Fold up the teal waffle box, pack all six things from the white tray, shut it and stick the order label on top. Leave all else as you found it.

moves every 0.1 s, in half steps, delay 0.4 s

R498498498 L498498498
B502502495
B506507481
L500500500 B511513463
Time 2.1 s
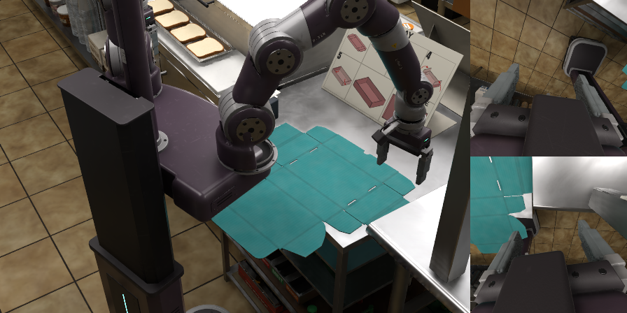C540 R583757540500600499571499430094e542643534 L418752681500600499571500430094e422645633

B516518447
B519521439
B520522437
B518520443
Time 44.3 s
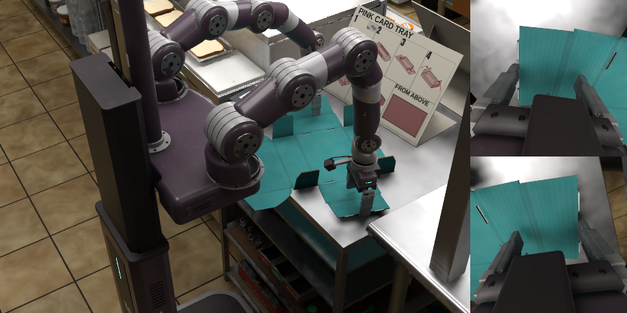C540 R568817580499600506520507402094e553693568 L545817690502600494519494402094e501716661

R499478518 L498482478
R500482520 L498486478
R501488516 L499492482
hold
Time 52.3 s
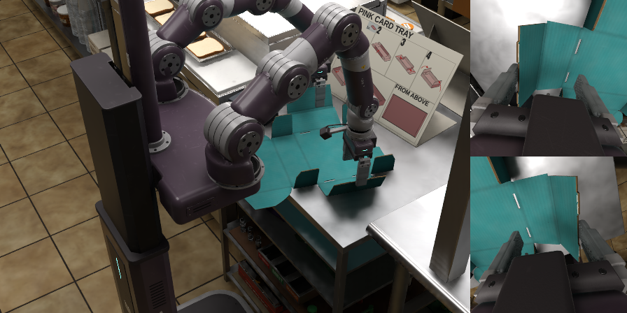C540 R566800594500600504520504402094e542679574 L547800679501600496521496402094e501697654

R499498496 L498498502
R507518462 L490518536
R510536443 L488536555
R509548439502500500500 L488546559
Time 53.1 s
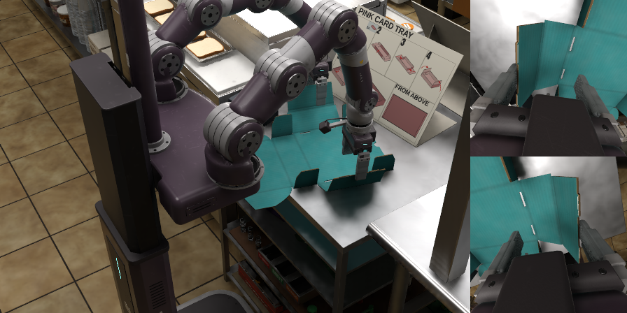C540 R567801591499600505520505402094e544680573 L547801682501600495521495402094e501699655

R502532475 L494532521
hold
hold
hold
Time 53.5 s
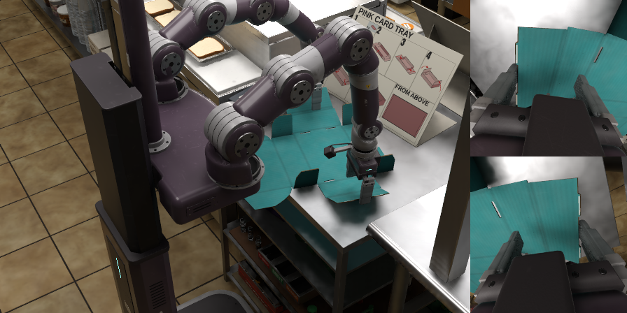C540 R569813582499600506520507402094e551689569 L545813691501600493521493403094e501712662

R496508503502500500500 L497506496500504500500
R496516511502500502500 L499514492
R495512517 L499510486498504500500
R493498519 L500500480
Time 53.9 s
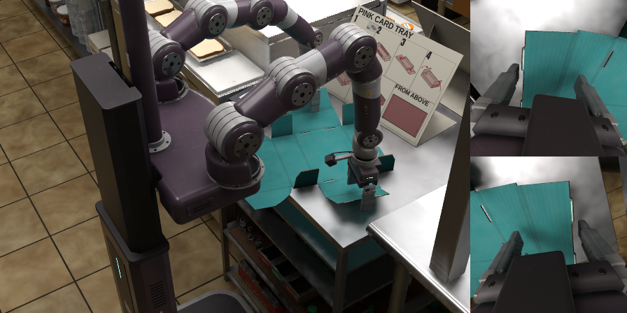C540 R569814581499600507520507402094e552690568 L544815692502600493521493402094e500714662

R494482523 L501484473502500500500
R491470528500500498500 L504470467
R490466536498500498500 L505464459502500502500
R490468545498500500494 L506466452502500502494
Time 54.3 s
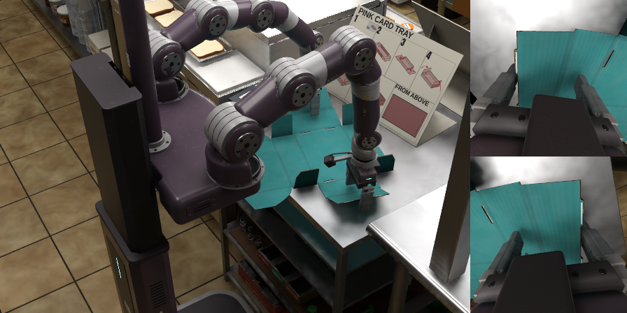C540 R568817584498600507520508402094e552692570 L545817690501600492518492402094e501716662

R490474548498500500500 L507474450
R489480551500500500488 L507480448500500500484
R491474542504500501500 L504474457496500499500
R493464532508500501489 L504464467492500499490
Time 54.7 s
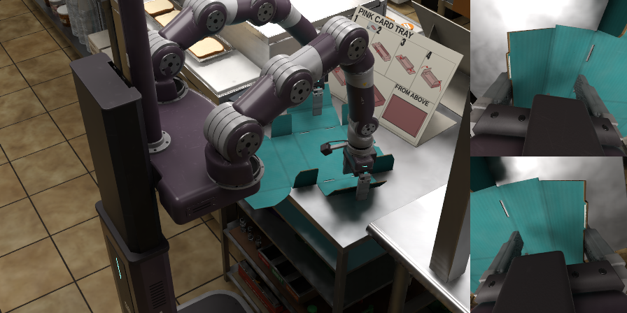C540 R566810592499600506520506402088e547687575 L546811682501600495519495402092e502706656

R493460528513500502500 L504460467487502498500
R492464532513500504494 L505462462487502498493
R491472538513500504500 L507470458487500498500
R492478544511500502500 L506478454487500498500
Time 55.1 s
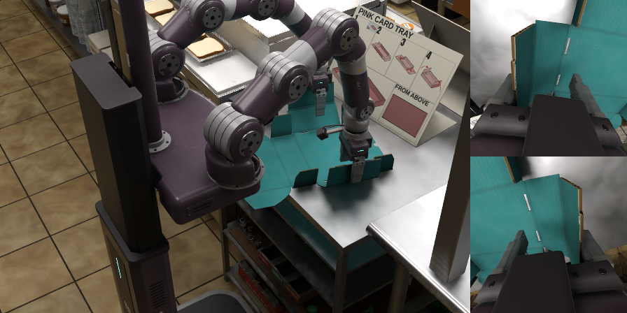C540 R565806600498600507520507402066e543685578 L548806674502600494519493402067e503701652

R491486542511500502500 L506486456489500498500
R492492534508500501500 L504492465491500497500
R499500494502500500500 L498500502498500500500
R508506454496500499506 L492506544504500501506
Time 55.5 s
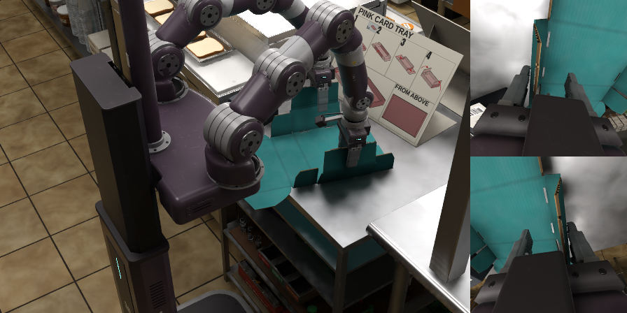C540 R563799609497599516520516403060e540680579 L549799665503599484518484403060e502695649

R512516433492500499500 L487514565511500502500
R512518431487500498500 L486518568513500502500
R510506433487500498500 L485506566513500502500
R507484440489500498494 L486484559511500502494
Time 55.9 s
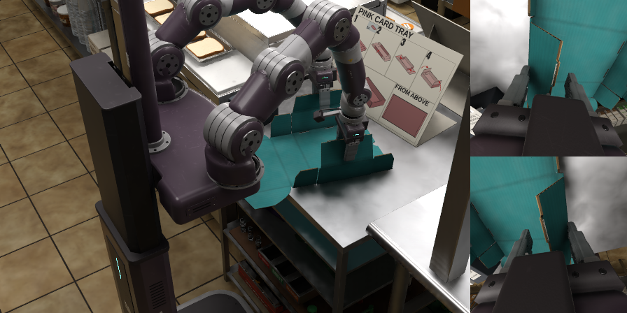C540 R563799608496598518520518404062e540680578 L549799665503598483519482403062e502695650

R504448455 L489448541508500501500
R501418473498500498482 L494416521504500499484
R498408498504502501500 L497404496496500499500
R495418515509502503500 L502414479489500498500
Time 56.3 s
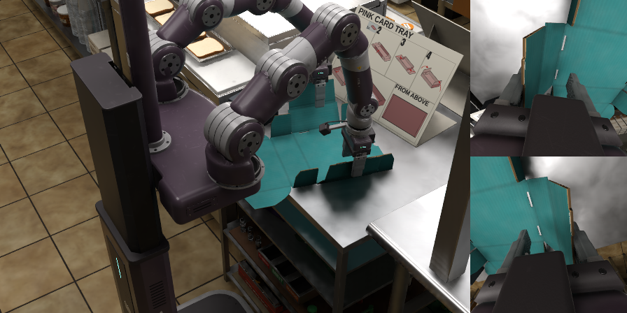C540 R566800597497599511520511403066e543680574 L547801677502599489519489402066e502698654

R495448515507500503500 L503448481
hold
hold
R500500500
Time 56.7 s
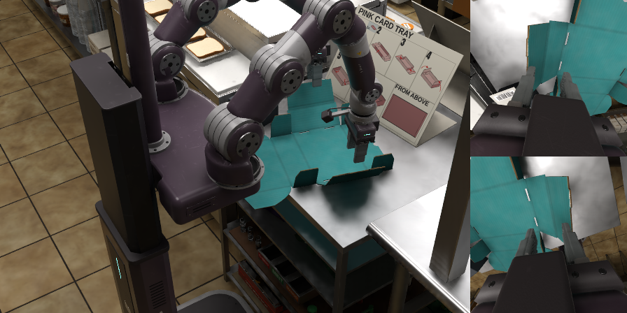C540 R566782594498599513519513403044e537666567 L546783679503599488519488403044e497687654

R500498500500494498508 L496500491500500500514
R512504510497470494500 L490508455504500499500
R526510520497446492514 L483518416510498498525
R533514525494434491500 L482522398511496496500
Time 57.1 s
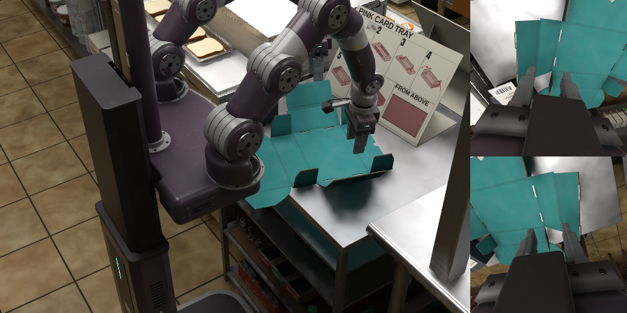C540 R566780595497599514519514403044e535665566 L547781679503599487519487403044e497686654

R535512524494430491507 L481524394511498496514
R535512526494430491500 L482526398510498498500
R536512528496430489507 L483530404510498498503
R536514528496430489500 L488546421508498499500
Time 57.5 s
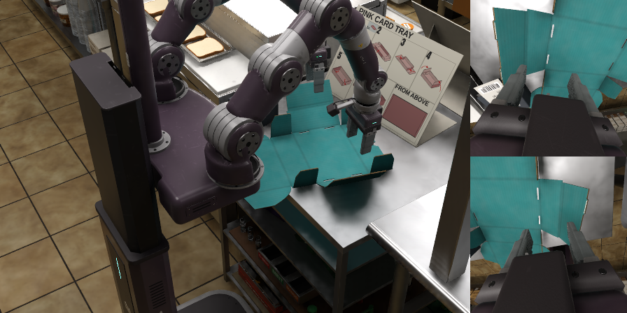C540 R571782599497599510550510414059e538669569 L545784665504600493520492402071e496680645

R533512527494430489508 L493562438
R536512528494432489500 L498578458500500498500
R536512528496432489507 L501590469500500498500
R533516527496434491500 L503594473
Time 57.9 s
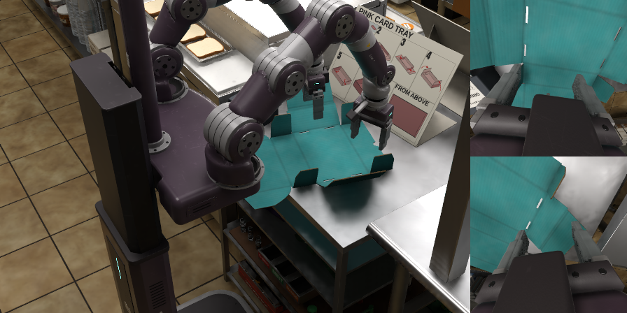C540 R578785604500600506583503445073e540674573 L542790647506600500521499402088e497678635

R529518525496440491500 L504590475
R521528517497458492500 L501568486
R512538510499474494500 L499544496
R503548506499488496500 L498526500
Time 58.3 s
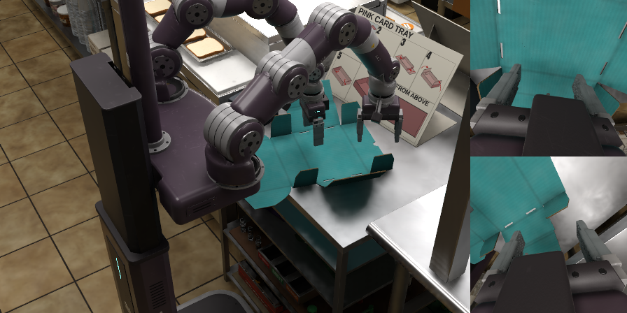C540 R586788610505600502600495499088e543683578 L542810637506600501521500402088e505692629

R498548500 L498518500
R498532498 L500514500
L500518500
L500520500
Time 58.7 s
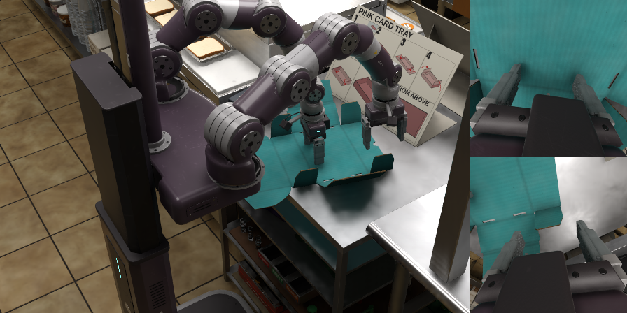C540 R590795613508600502597491521088e544689580 L543821635506600501521500402088e508700628

hold
hold
hold
hold
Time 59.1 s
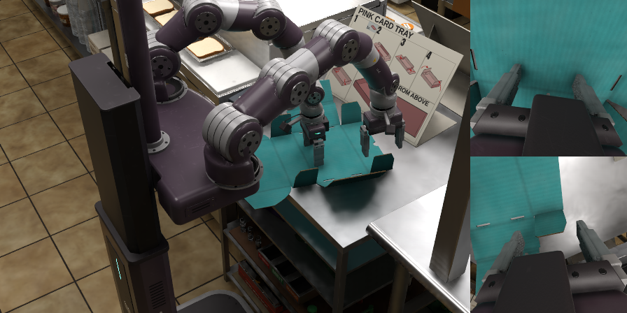C540 R589800613509600502597491521088e546694581 L542822635506600501521500402087e508702628

R503498504
hold
hold
R500500500
hold
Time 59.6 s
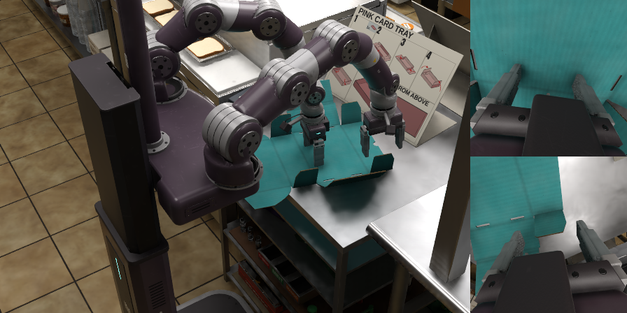C540 R589800613509600502597491521088e546695582 L542822635506600501521500402087e508702628

R500506500500500502500
R502534498499498506500 L500516500
R503562495498498511500 L500514500
R503564495497498509500
R500548498
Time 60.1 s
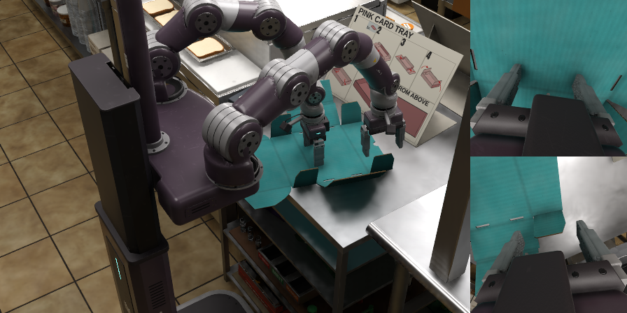C540 R590801613509600502597491521088e546695582 L542822635505600501521500402087e508702628

R489526498
R479508496
R479494496
R479488496
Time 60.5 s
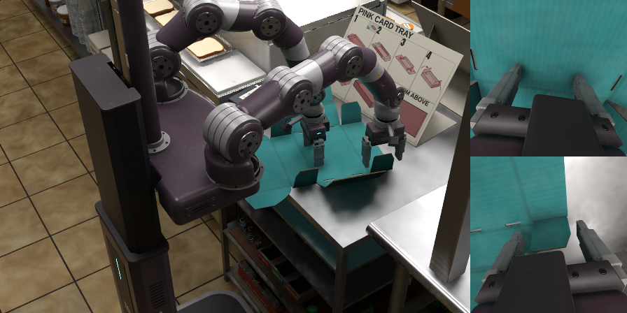C540 R590813613503600500597497523088e549707582 L542822635505600501521500402087e508702628

R474482492
R466476492
R457474489
R451476486 L500512500
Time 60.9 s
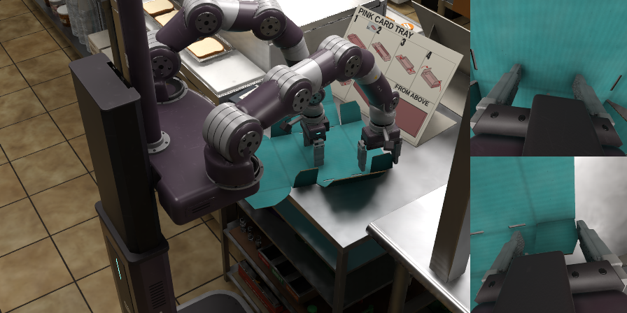C540 R587813612504600501597496522090e548704583 L542822635505600501521500402087e508702628

R451482486
R451486486
R453492486
R464494490497500507496
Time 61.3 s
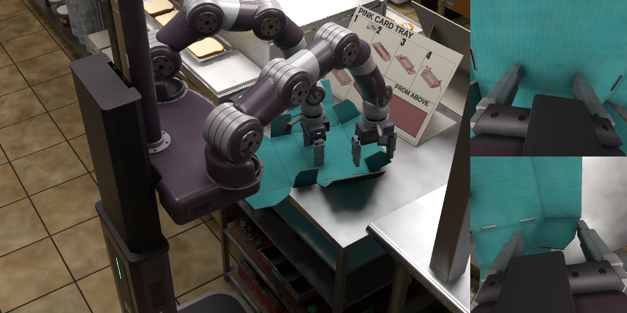C540 R581806611506600502597494523090e544694582 L542822635505600501521500402087e508702628

R500480510
R537464536499500504492
R555472567500500500500
R550494585501500496500
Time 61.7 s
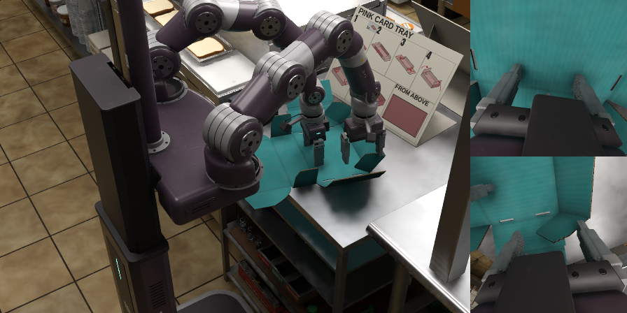C540 R574803609505600502597495523087e541688583 L542822635506600501521500402087e508702628

R532504565
R514502534501500496500
R504500511
hold
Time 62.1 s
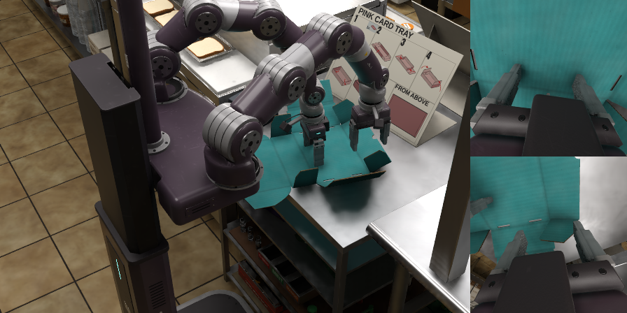C540 R583799621505600501597495523079e542695586 L542822635506600501521500402087e508702628

hold
R515536518500502502497
R528574534501504504500
R519596527499502508504
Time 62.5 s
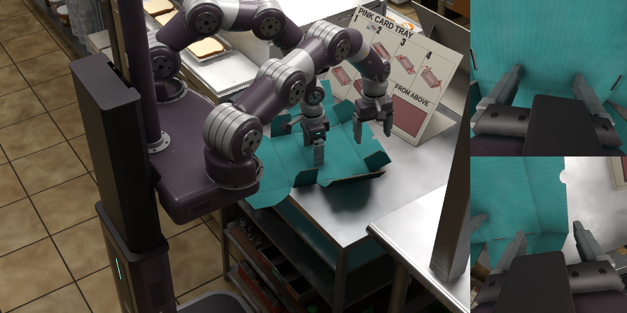C540 R584799625507600501597493523079e542698587 L542822635506600501521500402087e508702628

R502588512500500510500
R486550501501500506497
R479506496500500502492
R477476496
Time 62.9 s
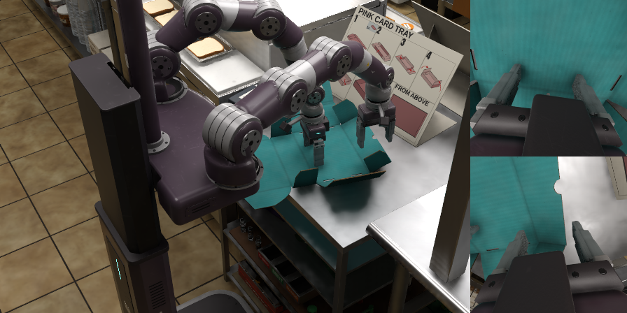C540 R588809629504600501598496521076e543709589 L542822635506600501521500402087e508702628

R477470494500500500497
R472470493
R470474493500500500476
R472480493
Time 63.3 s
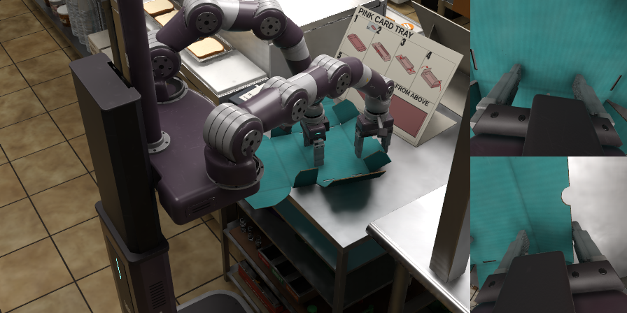C540 R585815629500600500598500521072e543719590 L542822635506600501521500402087e508702628

R474492492498500502474
R483496495
R487502496498500502486
R494502499
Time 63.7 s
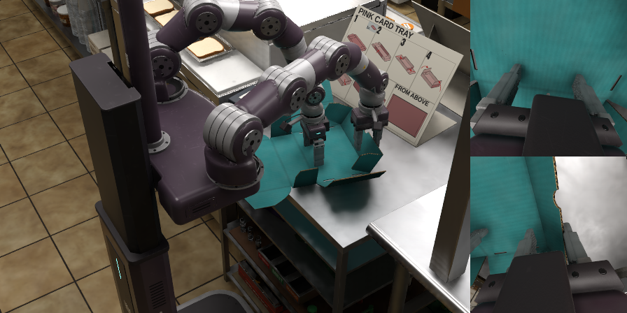C540 R581810629501600501598498521046e542710590 L542822635506600501521500402087e508702628

R498502498
R500502500
hold
hold
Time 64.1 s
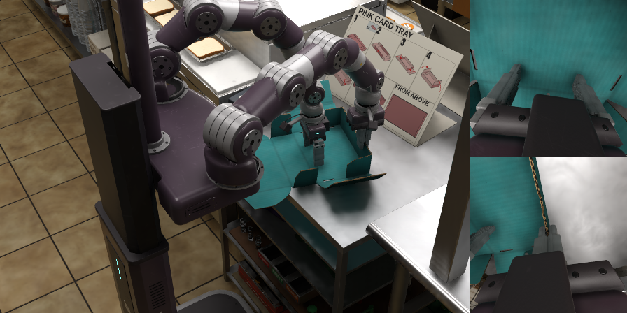C540 R578809628501600501598499521004e541706590 L542822635506600501521500402087e508702628

R498502498500500500495
hold
hold
hold
hold
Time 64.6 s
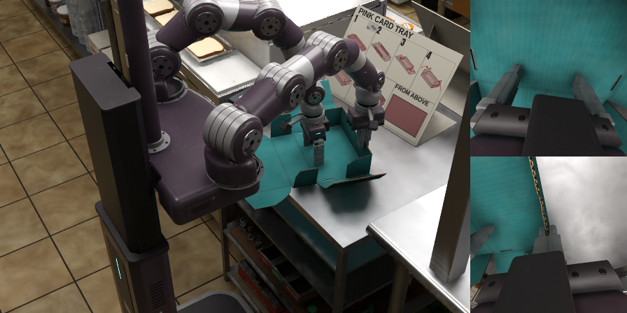C540 R579809628500600501598499521004e541706590 L542822635506600501521500402087e508702628

R500506498
R500508498
hold
hold
L500468500
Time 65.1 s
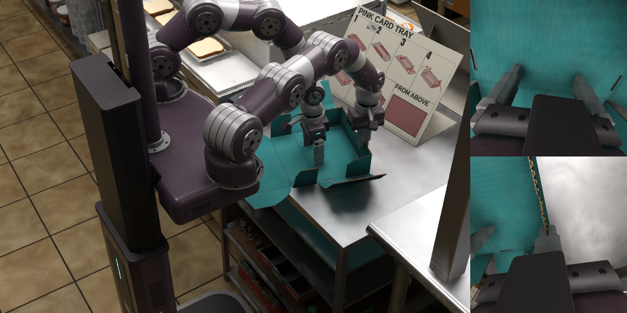C540 R579809628500600501598500521002e541706590 L542822635506600501521500402087e508702628

L498422500
R498510498 L500396502500504498500
R497508496500500498500 L494402503498508500500
R501508492 L490428510497522505500
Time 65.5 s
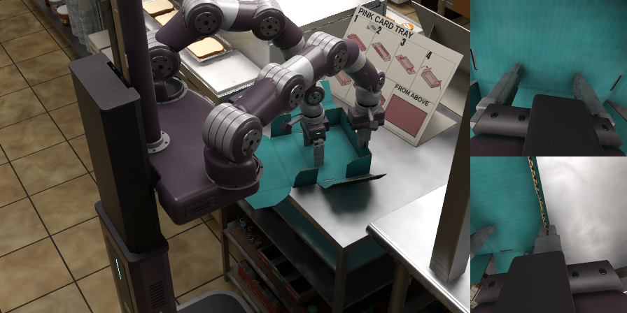C540 R579809628500600501598500521002e541707590 L542821635506600501521500402088e508702628

R505506485500498500500 L483456517497538507500
R512506476500496498500 L478480522495552507500
R517506471500494498500 L474490525493558507500
R515508473 L472496527494560509500
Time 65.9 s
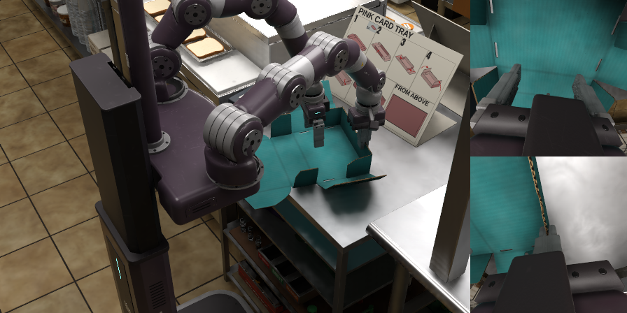C540 R579809628500600501598500521002e542707590 L542801636506600500514499401088e502684628

R510508478500496498500 L472498527496560509500
R506510487 L472498527495560507500
L472496527495560507500
L472498527495560507500
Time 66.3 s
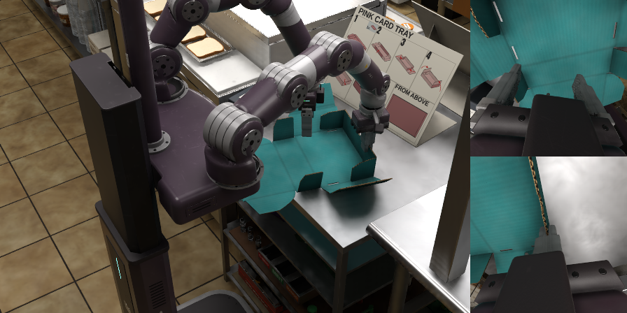C540 R582809624499600501597500524002e544706588 L536798642500600494474494404088e499683634

L472498527495560507500
L470498528495560507500
L470498528496560509503
L473498529496560509500
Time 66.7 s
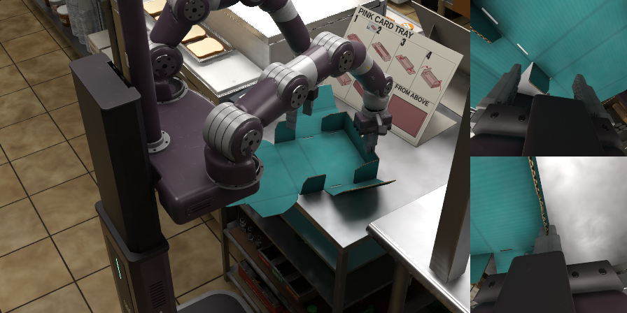C540 R582809623499600501597500525002e544705587 L531798648492599492435488425088e499683638

L474498527495556507500
L485498517497536505500
hold
R501510494
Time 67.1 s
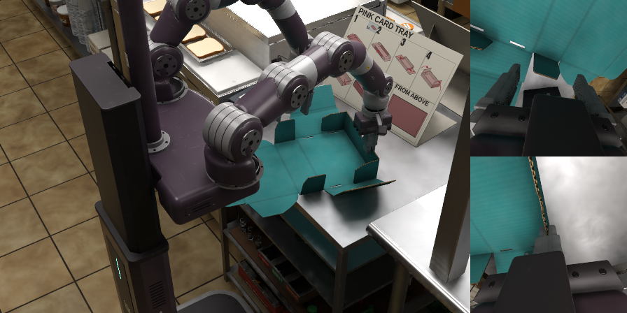C540 R582809623499600501597500525002e544705587 L525798653483598492412482455091e498684641

hold
hold
L500498498500500500500
L500504498
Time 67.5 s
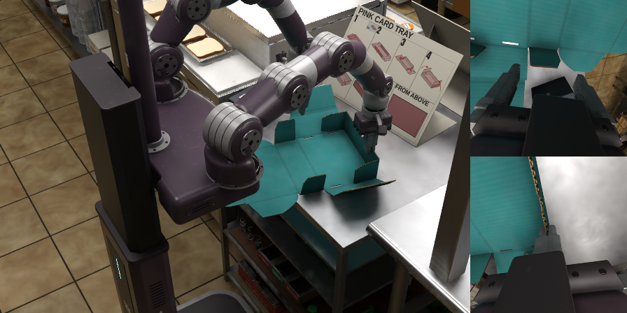C540 R582809623499600501597500525002e544705587 L522797656479598494405479476091e498684642

L497540496501500496500
L495574495503500493500
L495572497503500493500
L499554496
L500540498
L502532498
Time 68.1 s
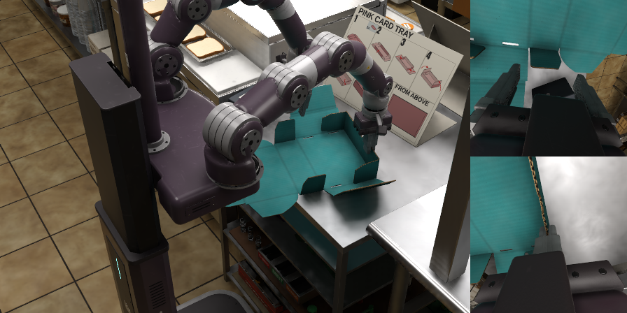C540 R582809622500600501597500525002e544705587 L522803656481598494405480476091e500690643

L510518500
L518504501
L521494502
L517490503
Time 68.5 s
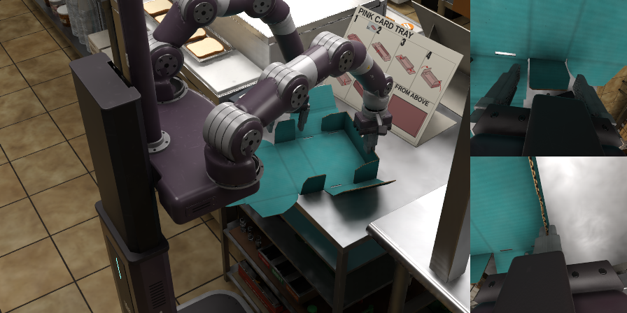C540 R582809622499600501597500525002e544705587 L522814656483598495405482476091e502697644

L521482504
L527474505
L534470506
L538470509502500498500
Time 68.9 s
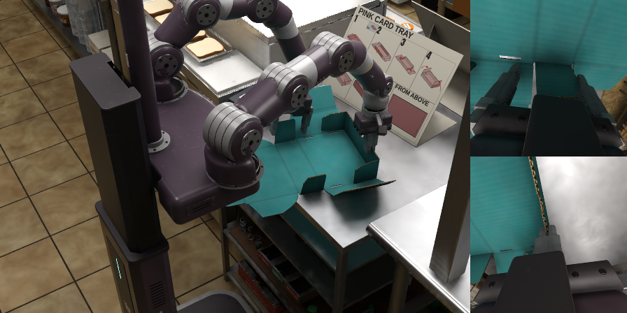C540 R583809622500600501597500524002e544705587 L525815656483598495405482476091e503699644

L545470510503500491500
L548472510504500487500
L550476509505500483500
L548482510505500483500
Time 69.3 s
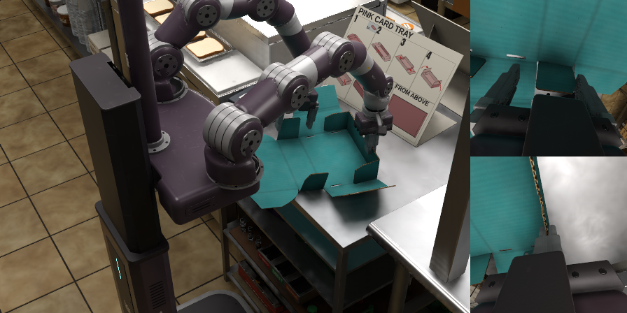C540 R583809622500600501598499522003e544705587 L530811657482598495405481476092e504697644

L532494507
L517502503501500492500
hold
hold
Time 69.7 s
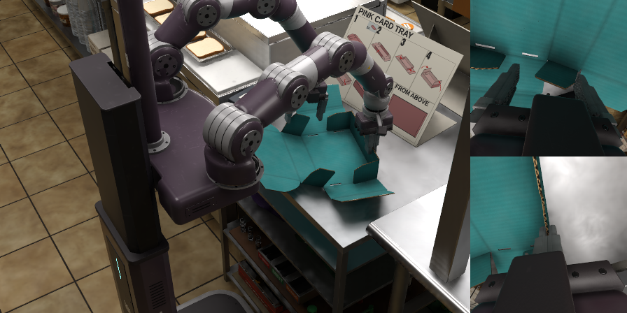C540 R583809622501600501598499522003e544705587 L537805659487599497404487475092e504695643

L516506499502500489500
L526508499504500487500
L535512502503500485500
L536518506503500485488
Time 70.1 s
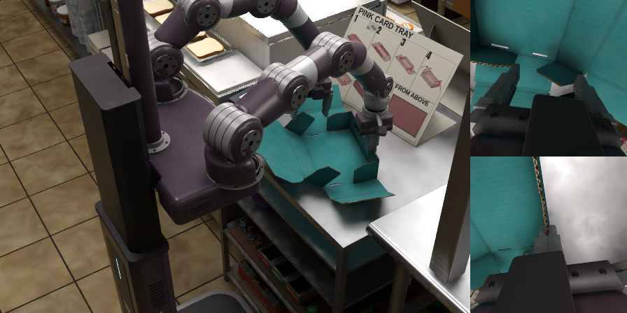C540 R583809622501600501598499522003e544705587 L541804660490599498404490475092e504694643

L530524507501500486500
L521528504
L508530501
L497532496
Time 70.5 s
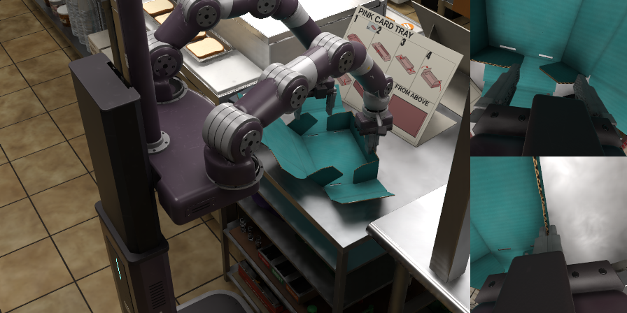C540 R583809622501600501598499522003e544706587 L544803660494600499403494475092e505695642

L491530496
hold
hold
L500520500499508496500
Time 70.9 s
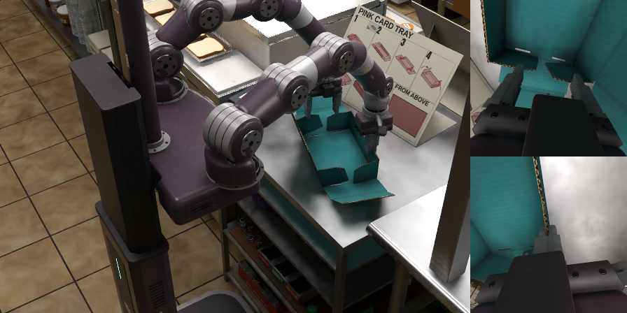C540 R583809622501600501598499522003e544705587 L551803661498600500403498475079e506697642

L513514502499514496500
L521516504501512494500
L519516505501504494497
L513516504
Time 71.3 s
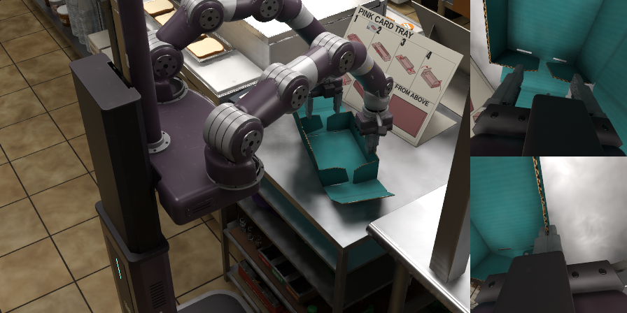C540 R583809622501600501598499522003e544705587 L551803661498600500403498476079e506697642

L509512503
L511512504
L511514504
hold
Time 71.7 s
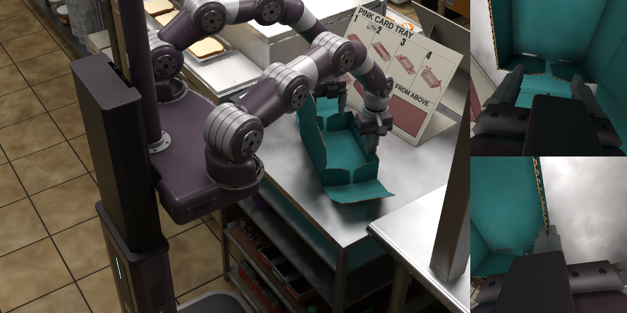C540 R583809622501600501598499522003e544705587 L555805662498600500402498482076e508701643

hold
hold
hold
R495504497498492502521 L507514503500500500500
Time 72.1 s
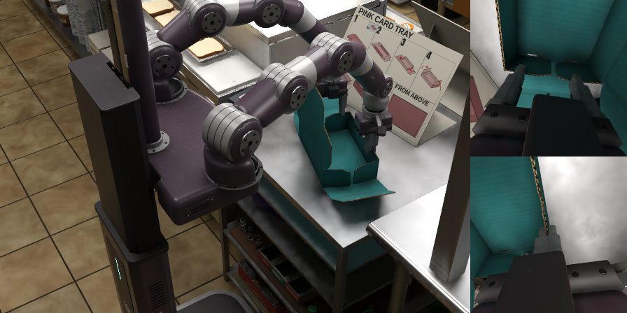C540 R583809622501600501598499522003e544706587 L555805662500600500402500482076e508702643

R495494497
R500452500 L500514500
R500416498500500500500
R498410490502514500500 L493512497
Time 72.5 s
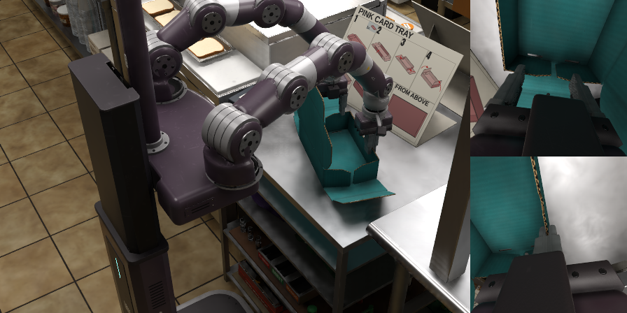C540 R583809622500600501598499522005e544706587 L556805662500600500402500482076e508702643

R496428480502528502504
R492452467503546506500
R491472459505560507500
R492482453507568507500
